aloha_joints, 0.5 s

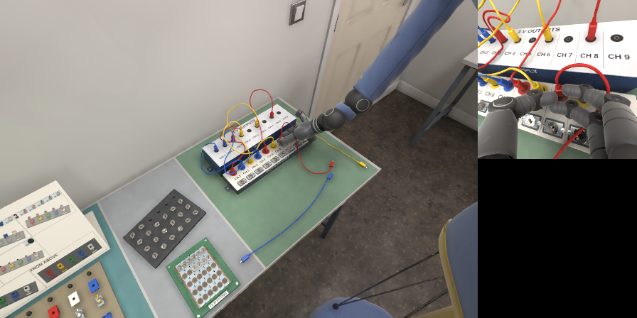R joints 61 92 -124 115 19 -33 -157, 498 -674 55, 67 -17 -73, -48 -84 -25, 0, tips 0 -11 159, 15 16 162, -15 -2 157. Torso joints 889. Base. Camera 494 119 921, 15 -60 -79, -98 -20 -4
[1.063, 1.599, -2.166, 2.011, 0.329, -0.570, -2.745, 0.00, 0.000, -0.011, 0.159, 0.015, 0.016, 0.162, -0.015, -0.002, 0.157, 0.889, 0.000, 0.000, 0.000]

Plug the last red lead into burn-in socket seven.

[1.090, 1.603, -2.125, 2.004, 0.140, -0.559, -2.655, 0.00, 0.000, 0.009, 0.144, 0.015, -0.006, 0.150, -0.015, -0.013, 0.149, 0.889, 0.000, 0.000, 0.000]
